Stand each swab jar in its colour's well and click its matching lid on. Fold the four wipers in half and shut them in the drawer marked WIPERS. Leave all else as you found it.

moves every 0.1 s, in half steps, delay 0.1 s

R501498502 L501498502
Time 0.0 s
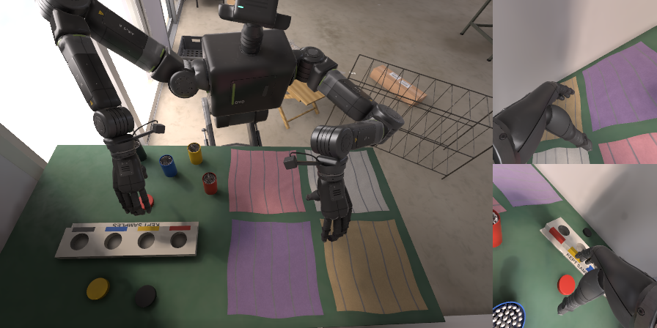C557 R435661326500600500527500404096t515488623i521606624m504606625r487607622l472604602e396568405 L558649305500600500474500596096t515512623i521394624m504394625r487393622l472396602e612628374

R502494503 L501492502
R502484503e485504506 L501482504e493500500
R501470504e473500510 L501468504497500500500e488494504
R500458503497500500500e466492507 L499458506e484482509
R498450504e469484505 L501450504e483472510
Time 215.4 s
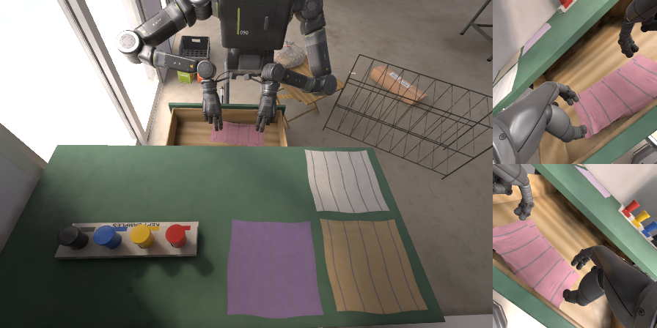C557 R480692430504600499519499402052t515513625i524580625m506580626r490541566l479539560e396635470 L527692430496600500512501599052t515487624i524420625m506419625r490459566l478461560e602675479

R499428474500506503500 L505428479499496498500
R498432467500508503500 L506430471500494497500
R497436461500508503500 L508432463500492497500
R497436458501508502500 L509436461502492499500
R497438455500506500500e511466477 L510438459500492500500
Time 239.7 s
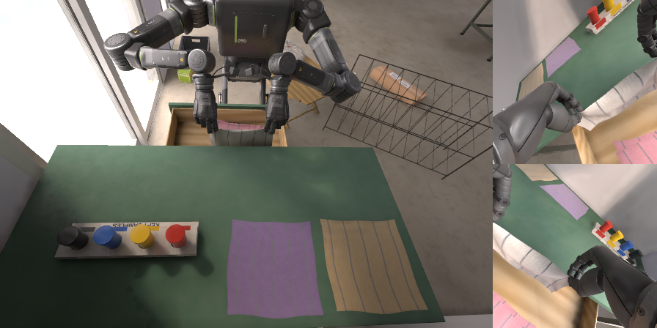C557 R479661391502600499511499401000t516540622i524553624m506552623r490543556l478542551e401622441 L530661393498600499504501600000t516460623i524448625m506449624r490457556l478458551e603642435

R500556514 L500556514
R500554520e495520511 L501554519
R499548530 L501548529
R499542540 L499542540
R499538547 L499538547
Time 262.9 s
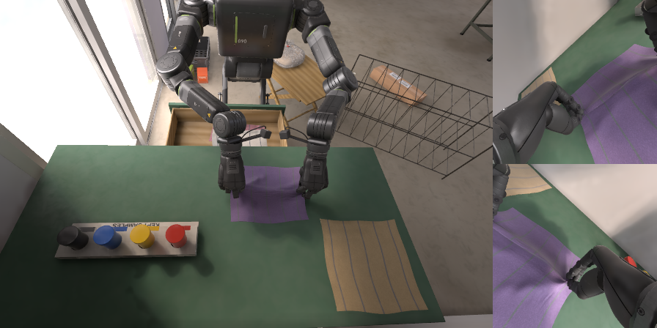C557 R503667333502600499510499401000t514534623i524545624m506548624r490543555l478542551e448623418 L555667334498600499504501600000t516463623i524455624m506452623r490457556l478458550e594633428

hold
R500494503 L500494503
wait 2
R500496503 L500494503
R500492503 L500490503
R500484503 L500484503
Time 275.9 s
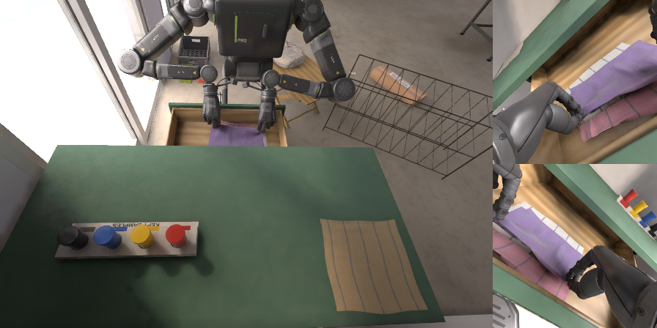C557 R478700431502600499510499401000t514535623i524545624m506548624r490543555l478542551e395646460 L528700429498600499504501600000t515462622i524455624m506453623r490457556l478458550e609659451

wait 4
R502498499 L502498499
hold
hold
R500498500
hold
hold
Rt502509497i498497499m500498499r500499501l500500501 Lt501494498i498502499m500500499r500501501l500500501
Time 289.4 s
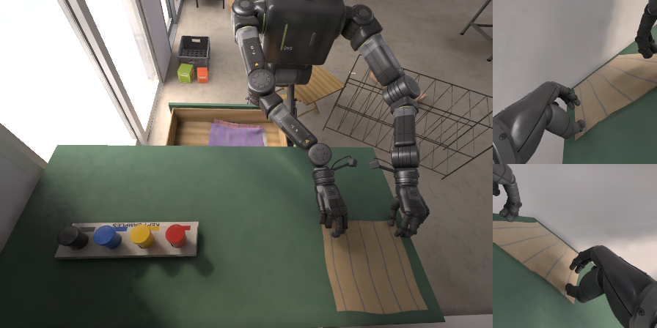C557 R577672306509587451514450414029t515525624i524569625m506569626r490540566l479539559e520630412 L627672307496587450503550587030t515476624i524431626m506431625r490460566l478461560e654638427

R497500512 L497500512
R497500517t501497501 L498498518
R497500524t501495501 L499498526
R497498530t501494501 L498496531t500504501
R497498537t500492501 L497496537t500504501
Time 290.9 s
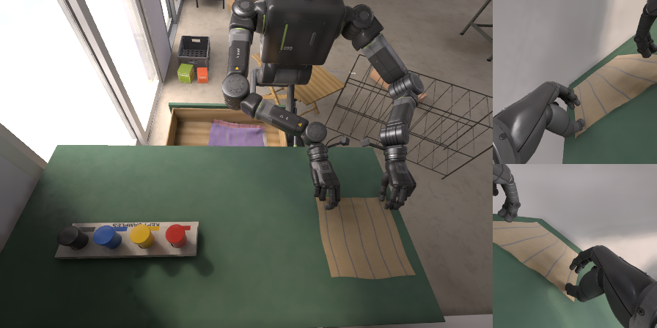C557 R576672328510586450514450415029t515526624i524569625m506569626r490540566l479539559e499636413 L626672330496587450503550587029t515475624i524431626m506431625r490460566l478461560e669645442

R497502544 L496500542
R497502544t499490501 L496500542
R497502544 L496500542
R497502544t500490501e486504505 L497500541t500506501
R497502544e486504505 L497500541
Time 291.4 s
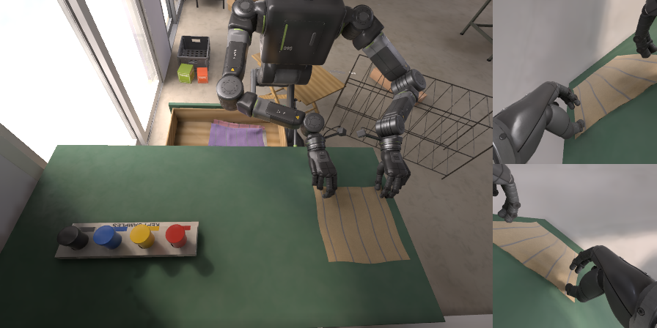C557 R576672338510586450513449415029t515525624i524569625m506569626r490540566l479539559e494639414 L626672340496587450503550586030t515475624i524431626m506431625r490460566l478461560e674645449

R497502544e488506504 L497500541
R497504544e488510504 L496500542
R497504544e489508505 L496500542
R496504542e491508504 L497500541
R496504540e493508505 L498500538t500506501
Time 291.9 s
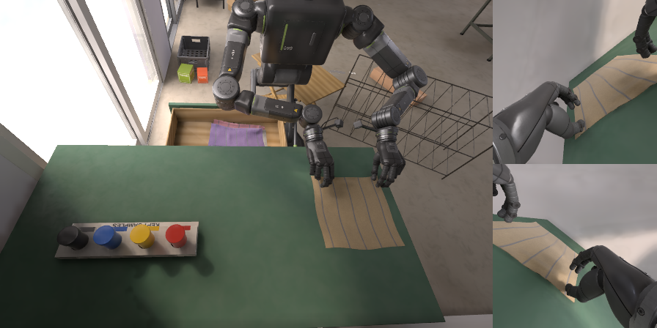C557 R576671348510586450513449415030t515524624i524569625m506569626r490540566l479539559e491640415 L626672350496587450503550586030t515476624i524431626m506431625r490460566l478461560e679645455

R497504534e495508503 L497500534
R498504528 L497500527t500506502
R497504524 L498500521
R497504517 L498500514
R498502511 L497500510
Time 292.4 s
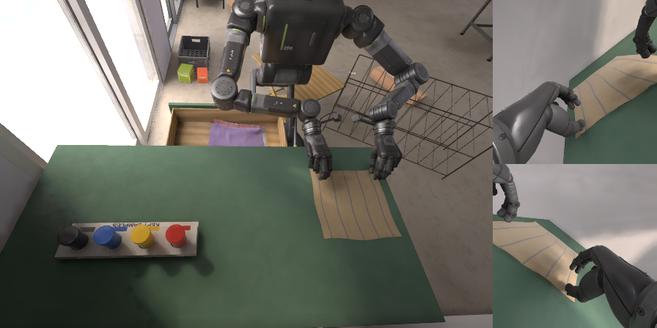C557 R575672355510586450513449415029t515525624i524569625m506569626r490540566l479539559e489641416 L625672357496586450503550586029t515475625i524431626m506431625r490460566l478461560e682645460

R499498508 L497496507t499507500
R499492506t500490501 L498490504
R497484500504500502500 L498482497504500499500
R498474494508500501500 L499472491507500500500
R498470484514500502500t500497500 L498468484513500501500t500497499
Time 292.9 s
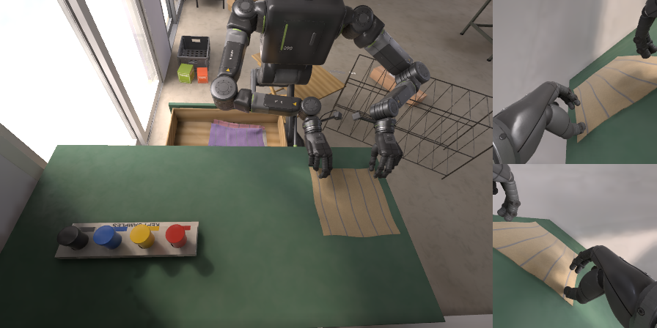C557 R575670355509587452514451414037t515517625i524569625m506569626r490540566l479539559e489641416 L626670357497588452503548588035t514481625i524431626m506431625r490460566l478461560e682644460

R499470478517500503500t500506500 L498470480516500498500t501495499
R499478478516500501500t500508499 L498478477516500498500
R500484483511500502500t500507499 L499484481512500499500t500497500
R499492491506500501500 L499492491507500500500
hold
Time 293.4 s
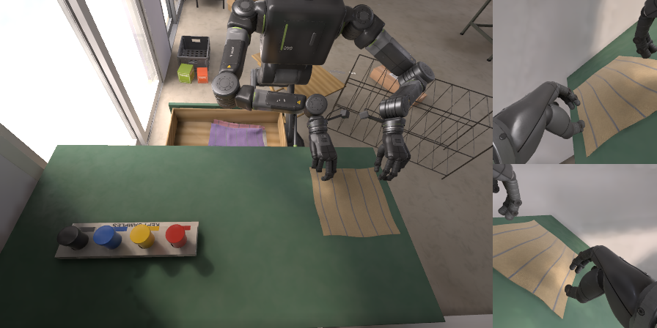C557 R576665351507593463515462409031t515523624i524569625m506569626r490540566l479539559e491636413 L625665352497593462503538592030t515476624i524431626m506431625r490460566l478461560e680639453

Rt500501500
hold
R498498501
Rt500494500i500506500m500506500 L499498498t500505500i500495500m500495500
R499498498503500500500t500489500i500511500m500511500 L498498497502500499500t500511500i500489500m500489500
R497498492506502501500i500510500e507488495 L497498492504500499500
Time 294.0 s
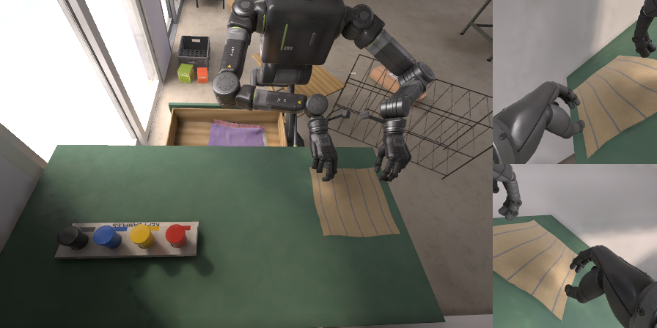C557 R576665351507593463514462408037t515521624i524572625m506573626r490540566l479539559e492635413 L626665352497593463503537593036t515478625i524428626m506428625r490460566l478461560e680639452

R497498485510502500500 L498498487510500500500
R497498478513502501500 L499498478513500501500
R497498472516502501500 L500498473517500500500
R497500465520504503500 L500500466520500498500e474480457
R498500460524504503500 L501500460523500498500
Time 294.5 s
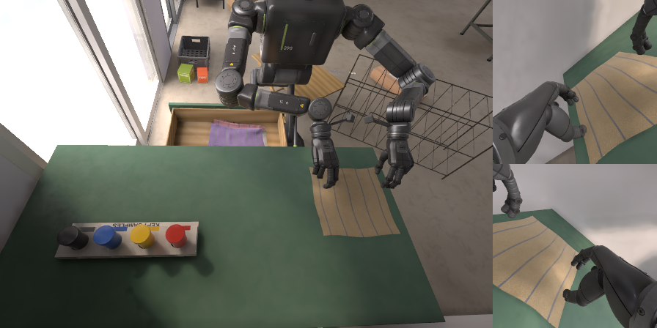C557 R575665346506596473513473405052t515513624i524580625m506580626r490540566l479539559e494632412 L626666347497596473503527596051t515486624i524420626m506420625r490460566l478461560e677638447

R497500455527504503500 L500500456526500499500
R495502455527504503500 L499500454529500499500
R495504459524502503500 L497502458524500500500
R496510463518502502500 L499508464519500499500
R497516472513502501500 L500518476512500499500
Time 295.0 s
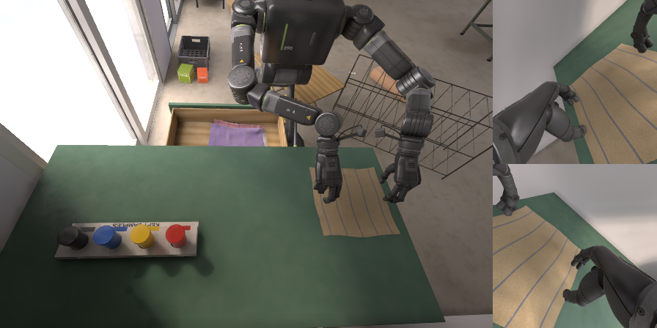C557 R575667335503600495511495401052t515513624i524580625m506580626r490540566l479539559e506626410 L626667337498600495504505600052t515486624i524420626m506420625r490460566l478461560e666632433

R498520484 L500520486
R498520494 L498520494
R498516501 L497516500
R497512502 L498512501
R497510502 L498510501
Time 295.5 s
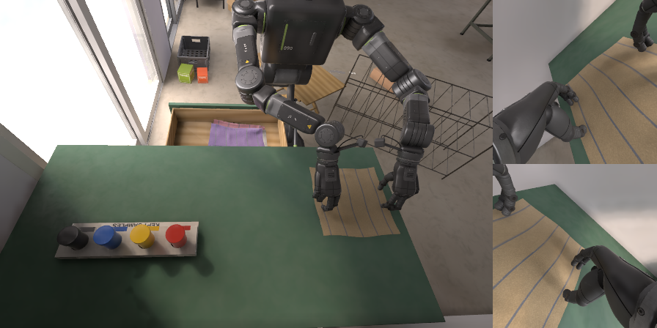C557 R575672332502600499510499401052t515513624i524580625m506580626r490540566l479539559e512627410 L626672334498600499504501600052t515486624i524420626m506420625r490460566l478461560e661633430

R497508502 L500508503
R498506501 L497508502
R500504503 L500504503
R500502503 L498502501
hold
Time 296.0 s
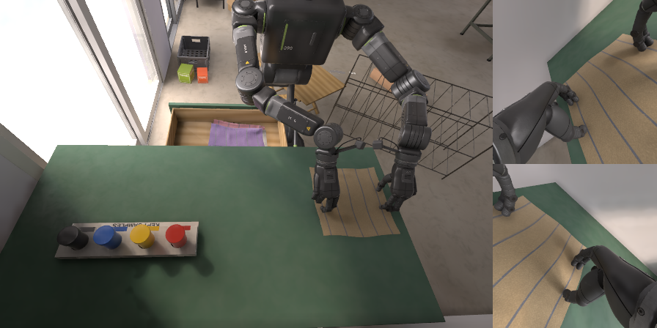C557 R575674332502600499510499401052t515513624i524580625m506580625r490540566l479539559e512628411 L626674334498600499504501600052t515486624i524420626m506420625r490460566l478461560e661634430

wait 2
Rt500506500i500494500m500494500 Lt500493500i500506500m500505500
Rt500512500i500489500m500488500 Lt500487500i500512500m500511500
Rt500512500i500488500m500488500 Lt500487500i500512500m500512500
R497502502t500501500i500499500m500498499 Lt501495499i500502499m500501499
Rt501507498i500497499m500496498r500500499l500500499 Lt501489498i499504499m500503499r500500498l501500498
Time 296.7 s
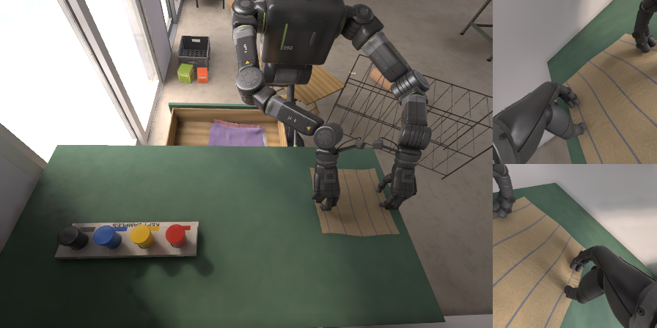C557 R575674332502600499510499401034t515522624i524570626m506572626r490540566l479539559e512628411 L626674334498600499504501600035t514480625i524430626m506429625r490460566l478461560e661634430

Rt501512497i499494498m500493498r500500497l500500497 Lt501484496i499507498m500506498r500500497
Rt501514497i499492498m500492498 L498500501t501484497l501500497
Rr500500497l501500497 Lt501490498i500505499r500500497
Rt500506499i500497500m500497500r500500497 Lt501495499i500503500m500503500r500500497l501500497
Rt500504500i500497500m500497500r500500497l501501498 Lt500496499i500503500m500503500r500500497
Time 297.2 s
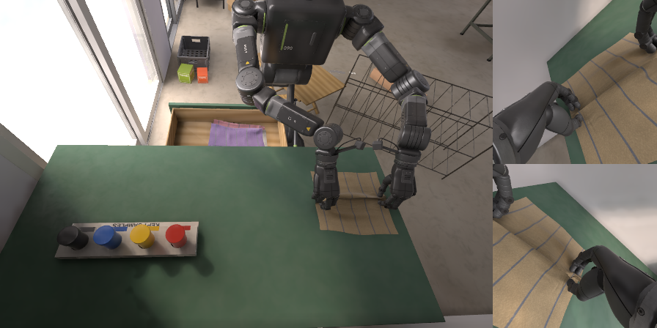C557 R575675332502600499510499401014t516535621i523563623m506565623r490540563l479539556e512628411 L626675334498600499504501600012t516463621i523438624m506436623r490460563l479461557e661634430

Ri500497500m500497500r500500497l500500498 Lt500499500r500500497l500500498
Ri500497500m499496500r500500497l500500498 Lt500502501r500499497l500500498
Rt500500501m500498500l500500498 Lt499504502i500500501m500500501l500499498
Rt500497501i500500501m500499501r499501498l500501498 Lt499505502i500499501m500499501
Rm500500501l500501499 Lm500499501r500499500l500499500
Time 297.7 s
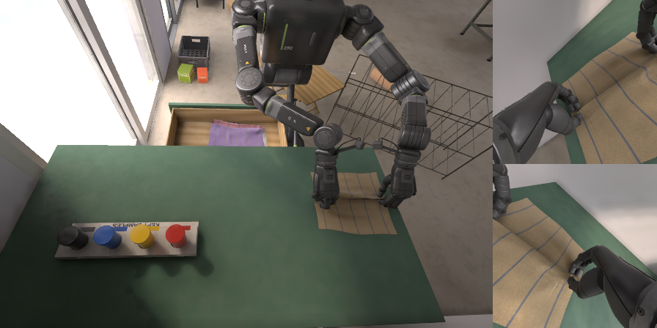C557 R575675332502600499510499401007t516538622i523559624m506561623r491540558l479540553e512628411 L626675334498600499504501600009t516463622i523441624m506438624r490459558l479460553e661634430

Rt500496501r499502500l500501501 Lt500503501r500499501l500499502
Rr500501502l500500502 Lr500500502l500500503
Rt500497501i501501501m500501501r500500503l500499503 Lt500503501m500499501r500500503
Rr500500503 Lr500501503l501501502
Rt500503500i500498500m500498500r500500502l501499502 Lt500498500i500502500m500502500
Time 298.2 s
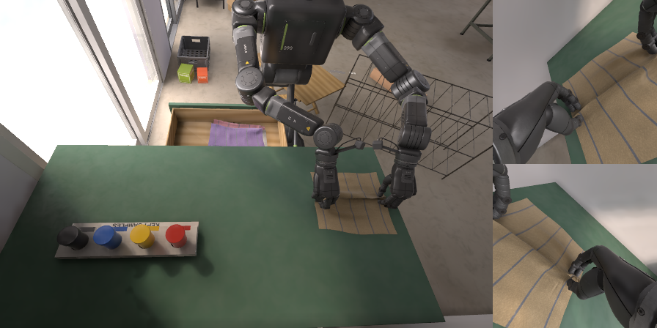C557 R575674332502600499510499401012t516534623i523560625m506562624r490541560l478540554e512628411 L626675334498600499504501600012t515466623i523440625m506438624r490459561l478460555e661634430

Rt500508498i499496499m500495499r500501500l501500500 Lt501492498i500504499m500504499r500500499l500500499
Rt501511497i499494498m500494498r500501497l501501498 Lt501489496i500506498m500506498r500500497l500499498
Rt501509497m500495498 Lt501490497
Rt500506498i500496499l500501498 Lr500499497l501499498
Ri500496499r500501497l500501498 Li499503500l500499498
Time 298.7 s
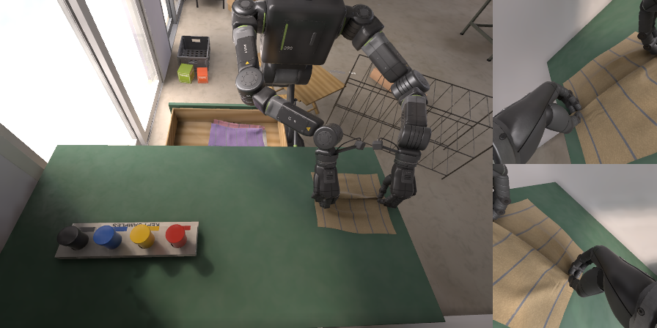C557 R575675332502600499510499401000t516542621i523557624m506556623r490542559l479541553e512628411 L626675334498600499504501600000t516459622i523444624m506443623r490459559l479460554e661634430

Rm500497500 Lm499502499r500499498l500499498
Rt501505499i499496499 Lt500495498i499504499r499499498l500499498
Ri499496499l500500499 Lt500494498i499504499m500503500
Ri499495499m500497499 Lr500499499
R500496503t501506498m499496499 L498496501i500504499r500499499
R500492503i499494498 L498492501t500493498i500505499m500503499
R500488503t501507498m500496498 L497486502
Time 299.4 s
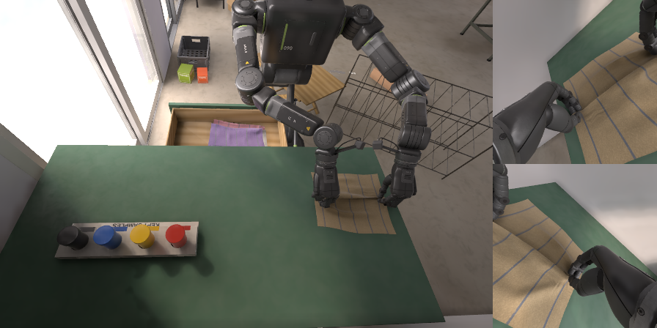C557 R575674332502600499510499401000t516542622i523556625m506556624r490543556l478541551e512628411 L626675334498600499504501600000t516459622i523445624m506444624r490457556l478458551e661634430

R497482502m500496498 L497482502t500492498m500503499
R497478502 L497478502i499506498m499504499
R498476501t501507497i499494498 L497476502t500491497
R500474503 L497472502
R500472503 L498472501i499507498m500504498
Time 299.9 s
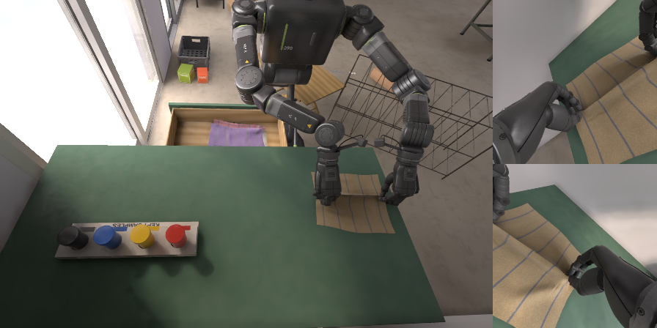C557 R575671332502600499510499401000t516543622i523555625m506555624r490543556l478541551e512626410 L626671334498600499504501600000t516458623i524445625m506445624r490457556l478458551e661633430

R500470503e502480496 L498472501
R498472501 L497472502
R498478501 L497478502t501490497
hold
Lm500504499
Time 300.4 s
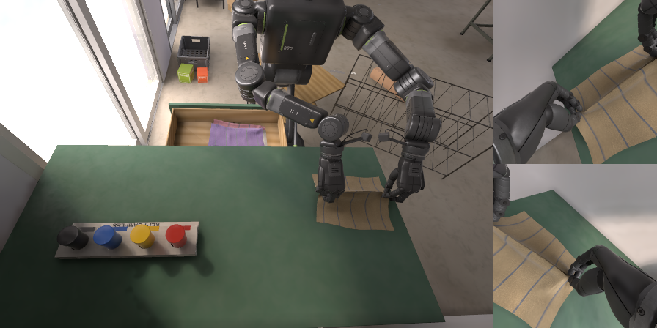C557 R575665332502600499510499401000t516542622i523554625m506555624r490543556l478541551e511623410 L626665334498600499504501600000t515458623i524446625m506445624r490457556l478458551e662630429

Lm500505498
Lt501490496i498507497
hold
R498496504 L498494504
R498492504 L498492504
R497486502 L498486501
R497482502 L498482501
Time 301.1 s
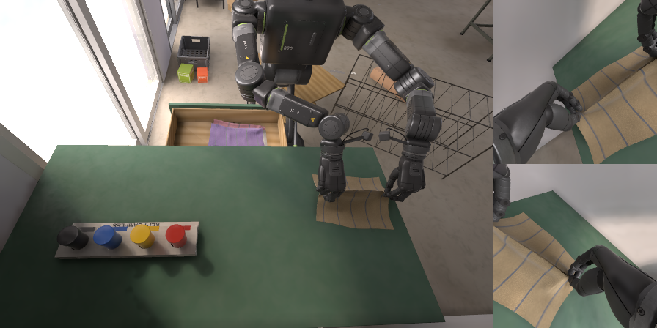C557 R575664332502600499510499401000t516542622i523554625m506555624r490543556l478541551e511622410 L626664334498600499504501600000t515458623i524446625m506445624r490457556l478458551e662630429

R497476502 L498474501
R500470503 L498470504e501482494
R500464503 L497464502
R498460504 L498460504
R496458505 L495458503
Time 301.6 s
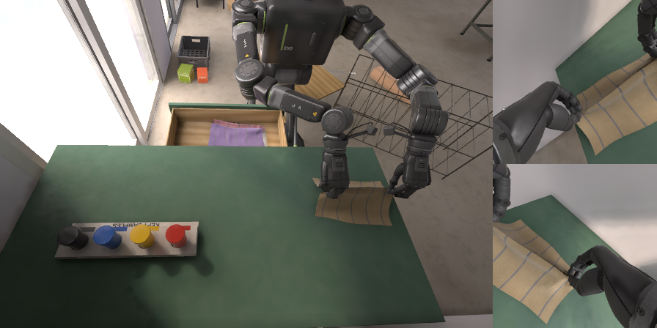C557 R575658332502600499510499401000t516542622i523554625m506555624r490543556l478541551e511620409 L626658334498600499504501600000t515458623i524446625m506445624r490457556l478458551e662627428

R495458506 L495456503
R493458507 L493458507
R491460509 L493458510i498507498
R489460513 L489460513
R489460515 L488460514
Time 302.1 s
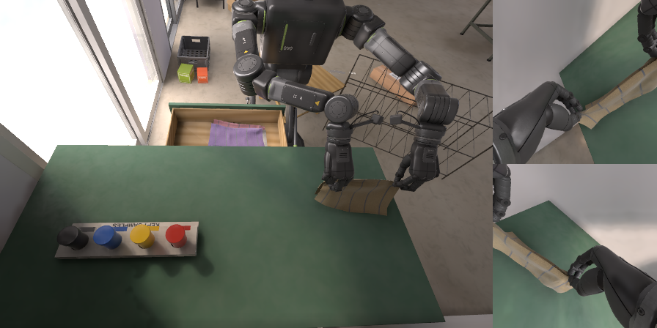C557 R574648333502600499510499401000t516542622i523554625m506555624r490543556l478541551e510615409 L625648335498600499504501600000t515458623i524446625m506445624r490457556l478458551e662623427

R486462515 L486462515
R486464515 L487462517
R486468515e486480498 L489468515
R489472513 L489470513
R491476511 L490476510
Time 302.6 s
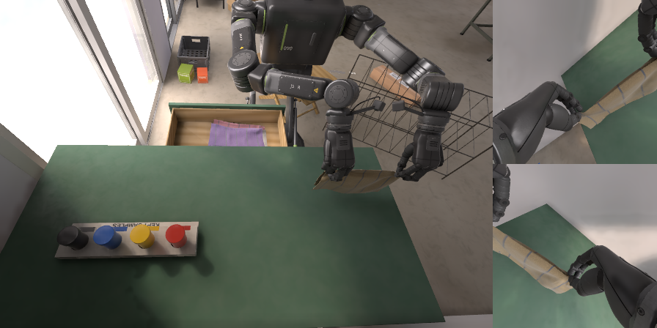C557 R571640337502600499510499401000t516542622i523554625m506555624r490543556l478541551e506612408 L622640338498600499504501600000t515458623i524446625m506446624r490457556l478458551e662619427

R493482510 L493480507
R495486506 L495488506
R496492505 L496490505
hold
hold
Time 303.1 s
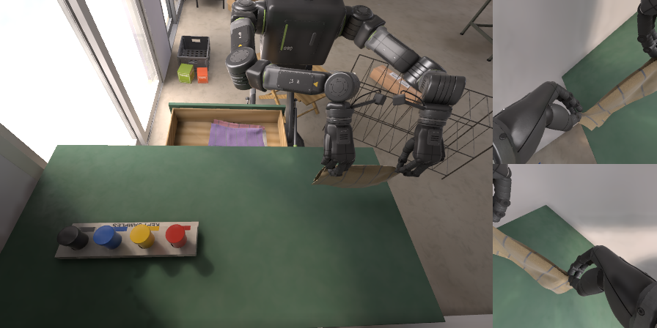C557 R571636338502600499510499401000t516542622i523554625m506555624r490543556l478541551e505610408 L621636339498600499504501600000t515458623i524446625m506446624r490457556l478458551e662618426

hold
hold
B499497500
B496489500
B490476501
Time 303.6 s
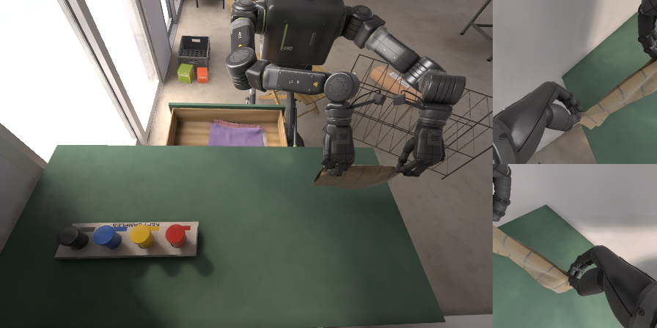C557 R570637338502600499510499401000t516542622i523554625m506555624r490543556l478541551e504610408 L621637340498600499504501600000t515458623i524446625m506446624r490457556l478458551e662618427

B485462501
B481450501
B478443500
R497498502 B477440500
B478442501
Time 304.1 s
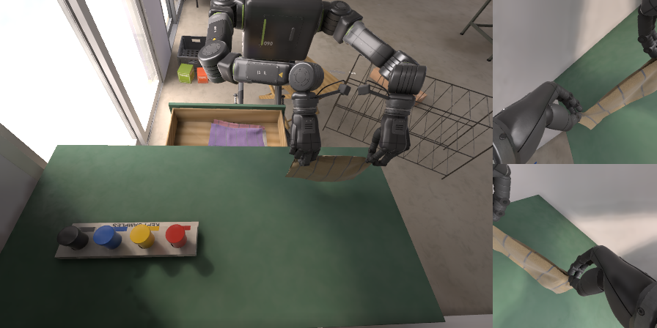C557 R546636346502600499510499401000t516542622i523554625m506555624r490543556l478541551e483610415 L597636348498600499504501600000t515458623i524446625m506446624r490457556l478458551e641618434

B479446501
B482456501
L501498502 B487467500
B493480500
hold
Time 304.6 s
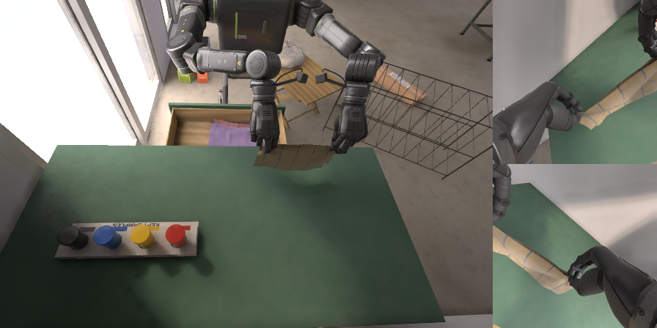C557 R523636355503600499510499401000t516542622i523554625m506555624r490543556l478541551e459610424 L574636357498600499503501600000t515458623i524446625m506446624r490457556l478458551e616618443

hold
hold
hold
hold
hold
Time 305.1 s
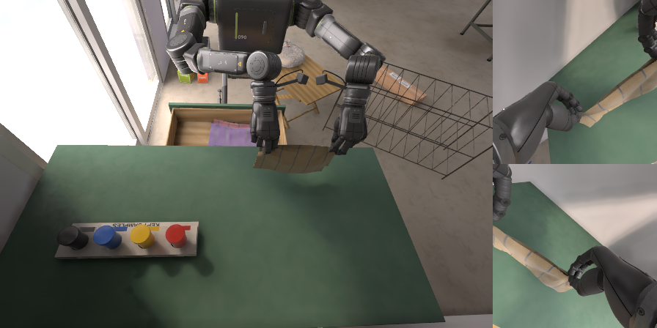C557 R524637355502600499511499401000t516542622i523554625m506555624r490543556l478541551e457610424 L575637356498600499503501600000t515458623i524446625m506446624r490457556l478458551e615618444

hold
hold
hold
hold
hold
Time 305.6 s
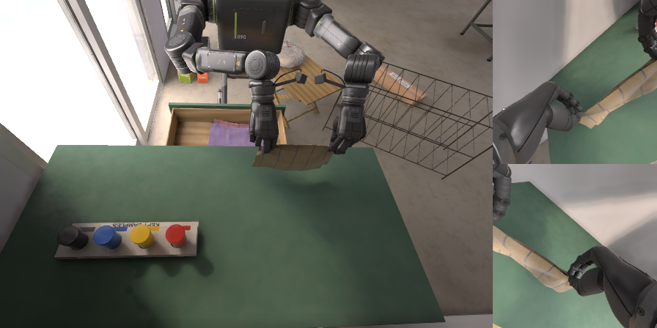C557 R523636355502600499510499401000t516542622i523554625m506555624r490543556l478541551e457610425 L574636356498600499503501600000t515458623i524446625m506446624r490457556l478458551e614618444

hold
hold
hold
hold
hold
